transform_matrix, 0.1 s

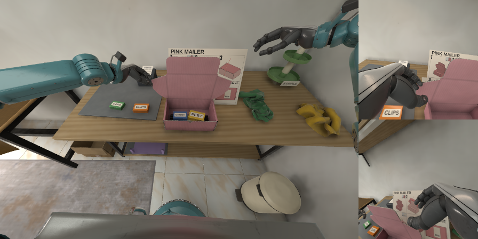R 640 -277 352, -3 85 -53, 100 4 1, 35, tips 15 21 125, 21 71 126, 4 71 125. L 616 149 226, 18 -72 -67, -95 -29 6, 26, tips 15 -26 125, 21 -67 126, 4 -67 125. Base. Head 2 53. Camera 164 3 540, 61 2 -79, 3 -100 0
right matrix: -0.026 0.999 -0.029 0.640 0.530 0.038 0.847 -0.277 0.847 0.007 -0.531 0.352; gripper: 0.035; thumb: 0.015 0.021 0.125; index: 0.021 0.071 0.126; middle: 0.004 0.071 0.125
left matrix: 0.237 -0.955 0.181 0.616 -0.628 -0.292 -0.721 0.149 0.741 0.057 -0.669 0.226; gripper: 0.026; thumb: 0.015 -0.026 0.125; index: 0.021 -0.067 0.126; middle: 0.004 -0.067 0.125
base: 0.000 0.000 0.000
head: 0.033 0.917

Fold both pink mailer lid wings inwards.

right matrix: -0.014 1.000 -0.026 0.647 0.523 0.030 0.852 -0.264 0.852 -0.002 -0.524 0.311; gripper: 0.028; thumb: 0.015 0.024 0.125; index: 0.021 0.067 0.126; middle: 0.004 0.068 0.125
left matrix: 0.156 -0.980 0.127 0.627 -0.594 -0.196 -0.780 0.171 0.789 0.046 -0.612 0.238; middle: 0.004 -0.066 0.125
